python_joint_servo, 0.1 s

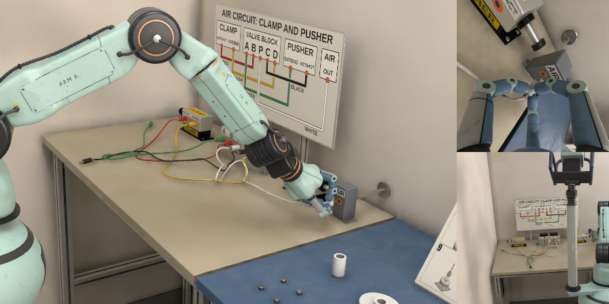R joints 19 48 85 -56 -14 107, 708 -205 51, 74 -6 -67, 26 -89 38, 11, tips 0 -15 132, 10 5 132, -13 7 132. Torso joints 278. Base. Camera -275 -1205 671, 53 78 -34, 83 -55 4
arm.servo_j([0.330, 0.845, 1.483, -0.977, -0.251, 1.872])
arm.gripper.move(0.011)
arm.move_thumb(0.000, -0.015, 0.132)
arm.move_index(0.010, 0.005, 0.132)
arm.move_middle(-0.013, 0.007, 0.132)
torso.move(0.278)
base.move(0.000, 0.000, 0.000)

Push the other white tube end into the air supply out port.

arm.servo_j([0.348, 0.856, 1.446, -1.281, -0.287, 2.107])
arm.gripper.move(0.000)
arm.move_thumb(0.000, -0.010, 0.129)
arm.move_index(0.011, 0.006, 0.133)
arm.move_middle(-0.008, 0.002, 0.128)
